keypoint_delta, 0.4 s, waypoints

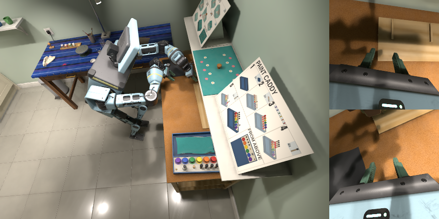R -48 1030 972, 65 76 -8, -12 0 -99, 50. L 143 1031 947, 56 83 -6, -11 0 -99, 50. Base. Camera 1127, -10 84 53, 99 12 0

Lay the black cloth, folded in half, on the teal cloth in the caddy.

R500500500 L500500500 B466560537
